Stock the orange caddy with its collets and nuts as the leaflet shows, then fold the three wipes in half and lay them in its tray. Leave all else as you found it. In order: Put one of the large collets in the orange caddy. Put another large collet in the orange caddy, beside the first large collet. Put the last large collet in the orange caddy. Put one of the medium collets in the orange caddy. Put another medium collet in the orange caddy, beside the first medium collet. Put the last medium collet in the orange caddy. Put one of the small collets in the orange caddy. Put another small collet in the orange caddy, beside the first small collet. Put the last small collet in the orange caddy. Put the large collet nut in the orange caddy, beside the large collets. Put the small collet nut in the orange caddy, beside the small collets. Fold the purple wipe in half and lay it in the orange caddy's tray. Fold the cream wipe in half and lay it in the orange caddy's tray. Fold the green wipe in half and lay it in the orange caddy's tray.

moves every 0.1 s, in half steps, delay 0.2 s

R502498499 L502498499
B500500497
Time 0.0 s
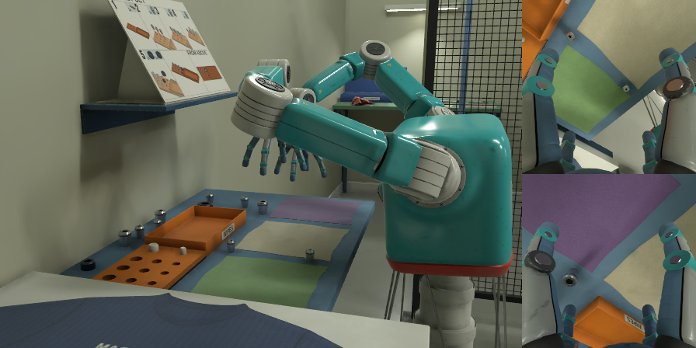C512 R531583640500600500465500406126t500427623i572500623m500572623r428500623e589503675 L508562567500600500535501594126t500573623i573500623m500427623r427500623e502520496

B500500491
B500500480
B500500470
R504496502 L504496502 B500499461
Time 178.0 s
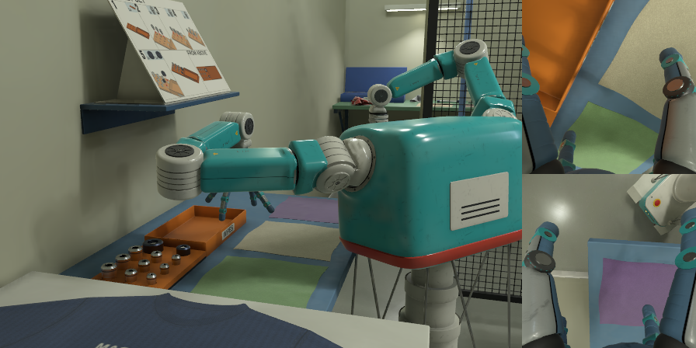C512 R594583675500600499414500448126t500427623i591500613m500572623r409500613e661503666 L486594581500600500553500585126t500573623i596500609m500428623r404500609e461554515

Rt500503500m500497500 Lt500496500m500503500
R500498500500498500500t500512500m500489500 L503498501500498500500t500488500m500511500
R500498500500496500500m500488500 L504498502500496500500t500488500m500511500
R497498499500494500500t500510499m500489499 L505498504500494500500t500490499m500510499
R496498500500492500500t500507500m500490500 L506498506500494500500t500493499m500510499
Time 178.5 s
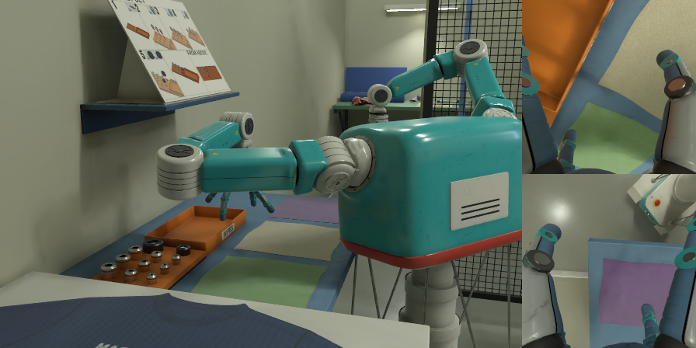C512 R594583675500600499415500448122t500432624i596500608m500568624r404500608e661503666 L487594581500600500552500585122t500568624i596500609m500432624r404500609e461554515

R496500500500488500500t500506500m500489500 L508498505500492500500t500495500m500511500
R496500500500486500500t500505500m500488500 L509498506500490500500t500495500m500512500
R494500502500486500500t500506500m500489500 L510498508500490500500t500494500m500512500
R492500503500484500500t500507500m500489500 L512498511500488500500t500493500m500512500
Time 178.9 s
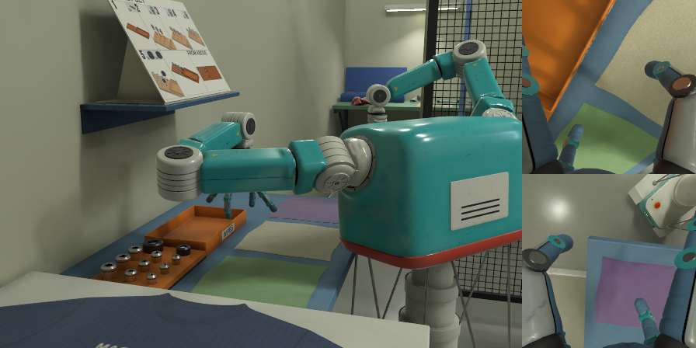C512 R594584675500600499418500442097t500444623i596500608m500554623r404500608e660503667 L488594582500600500548500588096t500556623i596500609m500446623r404500609e460555517

R492500503500482500500t500508500m500488500 L513498513500486500500t500492500m500512500e497498521
R492500503500482500500t500508500m500488500 L513498513500486500500t500492500m500512500e498496523
R490502504501480502500t500508500m500489500 L516498514500484500500t500492500m500511500e497500525
R489502505501478502500t500509500m500494500 L517498515500482500500t500490500m500505500e498504530
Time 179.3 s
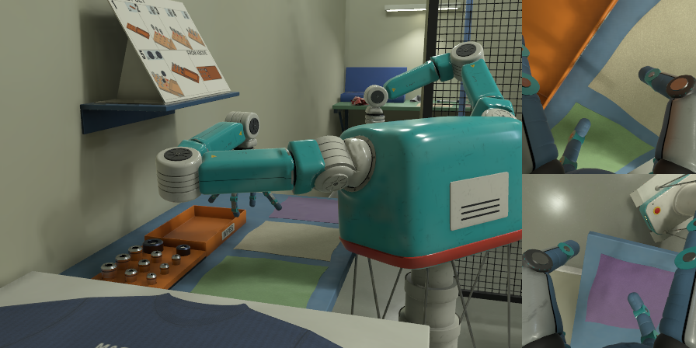C512 R592584676500600499427499431072t500453623i596500608m500539623r404500608e658505668 L490594585500600500538500592072t500547623i596500609m500462623r404500609e459556522

R489502505500476500500t500512500m500496500 L518498517500482500500t500488500m500504500e499504532
R486502504500476500500t500506500 L519498519500482500500m500501499e499498532
R486502504500476500500t500506499i499500501m500488497r501500501 L522498519500480500500t500498499i499500501m500508498r501500501e498490530
R484502505500474500500t500504500i499500500m500499500r501500500 L523500521500480500500t500498500i501500500m500501500r500500499
